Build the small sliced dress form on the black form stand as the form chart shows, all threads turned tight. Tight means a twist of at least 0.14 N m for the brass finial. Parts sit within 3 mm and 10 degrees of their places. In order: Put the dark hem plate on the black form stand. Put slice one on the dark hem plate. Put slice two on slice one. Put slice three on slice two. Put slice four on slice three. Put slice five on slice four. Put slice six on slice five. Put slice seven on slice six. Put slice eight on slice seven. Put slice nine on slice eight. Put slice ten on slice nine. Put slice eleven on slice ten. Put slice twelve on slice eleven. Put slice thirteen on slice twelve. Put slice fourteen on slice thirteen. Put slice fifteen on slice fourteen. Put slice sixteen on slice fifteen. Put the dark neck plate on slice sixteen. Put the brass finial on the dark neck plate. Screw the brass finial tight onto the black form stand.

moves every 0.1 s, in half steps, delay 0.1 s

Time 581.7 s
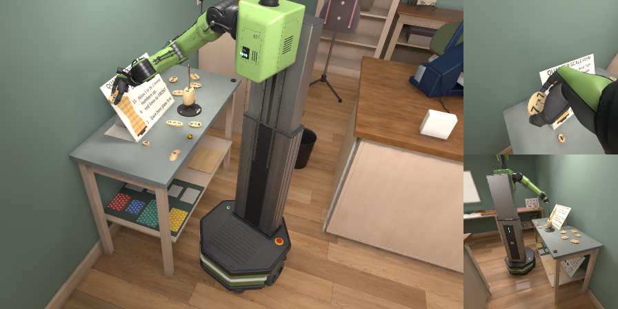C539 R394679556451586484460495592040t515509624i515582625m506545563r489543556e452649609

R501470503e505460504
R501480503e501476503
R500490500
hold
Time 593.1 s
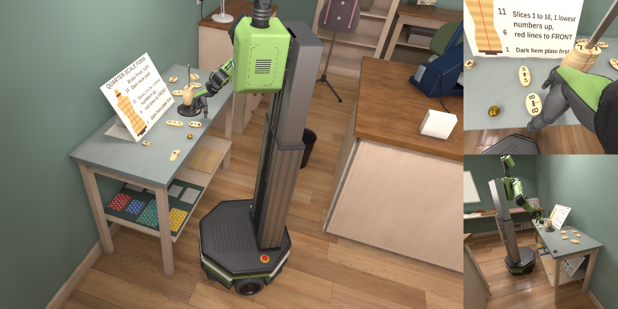C539 R473739619493589455420521556059t515496624i515597626m506543574r490540566e548653665

R486510492498466516500
R490510494498466516500
R491508496500466517500
R494506500502466518500
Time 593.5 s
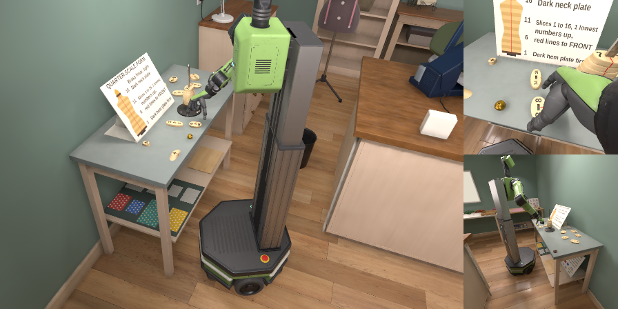C539 R471741618494588452407512534059t515496624i515597626m506543574r490540566e547653665

R497506503502468518500
R500506504501474515500
R501504503502482511500
R502502501502490507500
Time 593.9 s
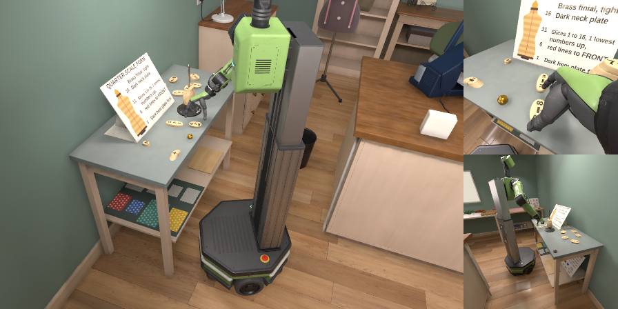C539 R470742619493587452401500514059t515496624i515597626m506543574r490540566e547653665

hold
hold
R500500500
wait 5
R502504501
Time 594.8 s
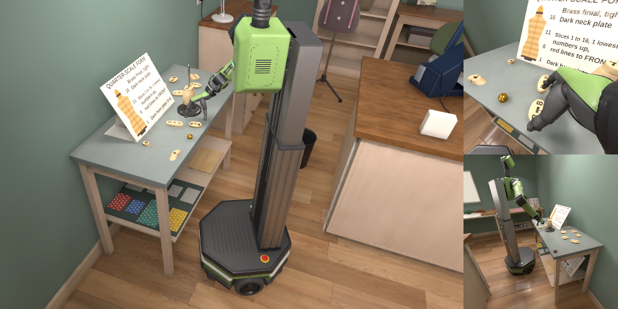C539 R470742619493588452401498511059t515496624i515597626m506543574r490540566e547653665

R502518501e497516501
R500534500e497532503
R498544499e497544501
R498542499e497542503
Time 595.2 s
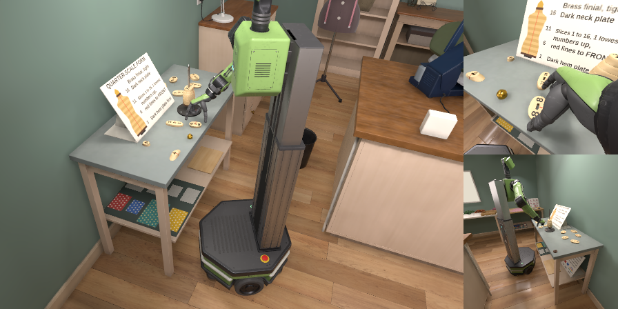C539 R470748619493588452401498511059t515496624i515597626m506543574r490540566e547659665

R498530499e497530503
Re497512503
R501502498
hold
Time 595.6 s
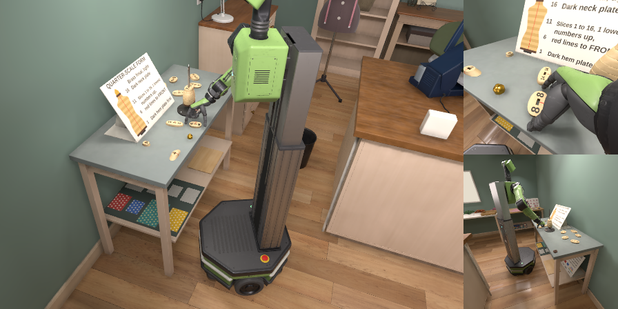C539 R470752619493588452401498511059t515496624i515597626m506543574r490540566e547663665

hold
hold
Rt500506500i500495500
R500500500t500512500i500489500
Rt500511500i500489500
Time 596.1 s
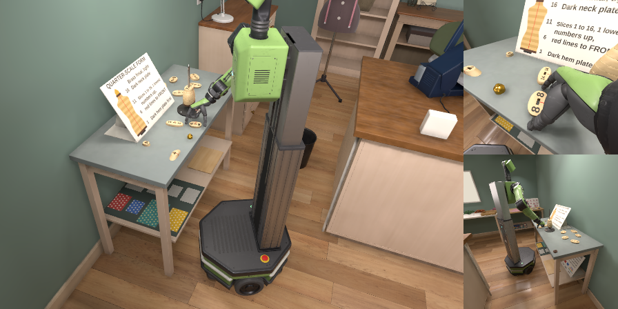C539 R470752619493588452401498511050t515502625i515591626m506543574r490540566e547663665

Rt500511500i500490500
Rt500511500i500489500
Rt501500500i500499500
Rt500504500i500496500m500500499r500500499
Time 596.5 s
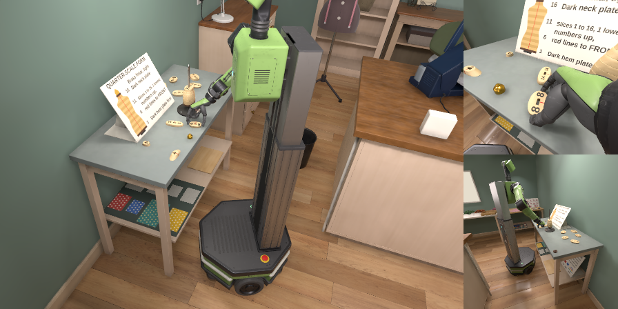C539 R470752619493588452401498511040t515509625i515584626m506543574r490540566e547663665

Rt500509500i501491500m500500497r500500497
R500496500499498497500t500511499i501489499
R498484499498494493500t500512499i501489499m500500497r500500497
R494474498499492487500i501489499m500500497r500500497
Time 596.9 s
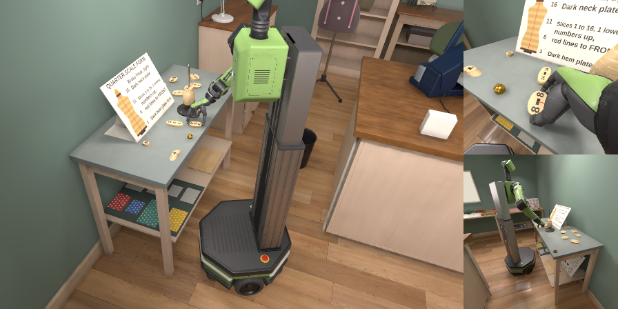C539 R471751619495587452400500510039t515509624i515583625m506544571r490540563e545661667

R489466496498496482500m500500497
R485464488498504482500m500500497r500501497
R478466481499518487500
R474470479500530494500m500500497r500501497
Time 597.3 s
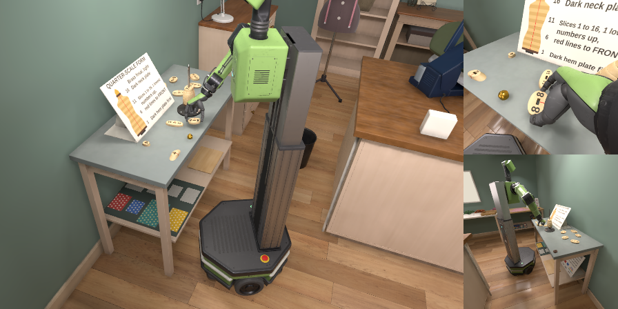C539 R468744617504587451402512513039t515510624i515584625m506544567r490541559e532651673

R470472482501538498500
R473472487500538500500m500500497r500501498
R474472490500538500500
R476472495500538500500
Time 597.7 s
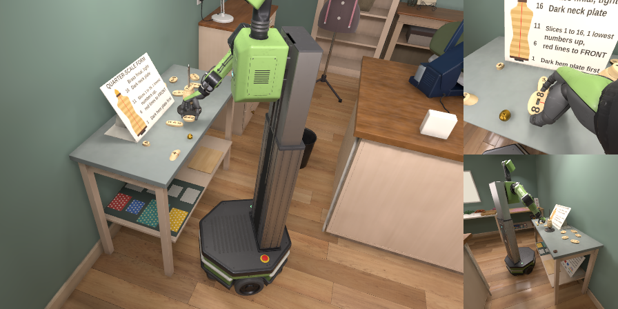C539 R461738614492587452409513538039t515510624i515584625m506544564r490542557e536656671

R477472499501538498500m500501499r500501499
R480470503501538498500
R482472508502538501500
R485472511502538501500
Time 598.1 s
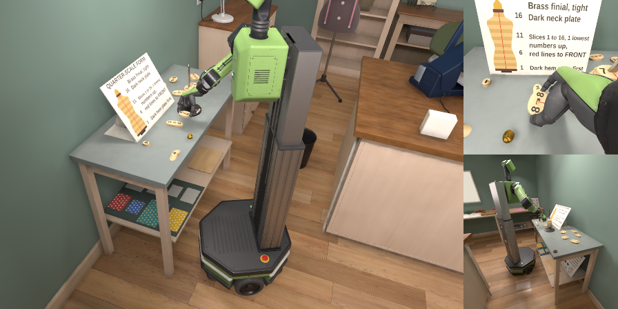C539 R457732615479587456422513562039t515510624i515584625m506545563r490543556e538663668

R488472515502538501500
R489470517502538501500
R491470522504538500500
R492472525504536500500
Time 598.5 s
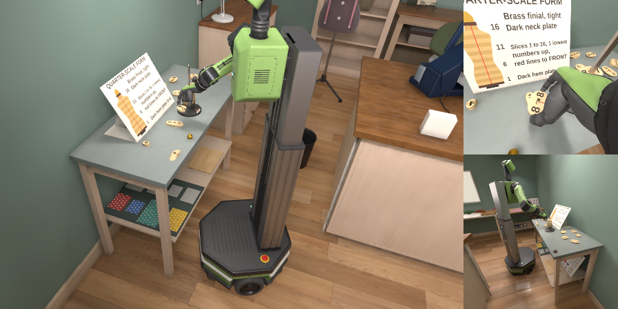C539 R454726619469588465442512581040t515510624i515584625m506545563r490543556e538668665

R496478522504530500500
R496484516504520501500
R499492508502510501500
hold
